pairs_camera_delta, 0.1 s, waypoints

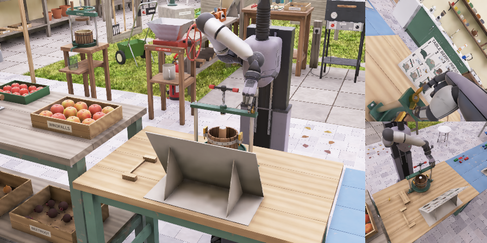R 279 -55 1769, 2 92 40, -40 37 -84, 24, tips 9 15 104, 13 66 105, 6 36 62, -9 34 55. Base. Camera 938, -2 -92 -40

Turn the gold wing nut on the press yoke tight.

position x=+16 y=+4 z=-9 rotation rx=+0.4 ry=+0.0 rz=-0.1 grip=+5 thumb thumb_x=+2 thumb_y=-5 thumb_z=+0 index index_x=+0 index_y=+0 index_z=+0 middle middle_x=+0 middle_y=+0 middle_z=+0 ring ring_x=+0 ring_y=+0 ring_z=-1 | base forward=+0 left=+0 turn_left=+0.0
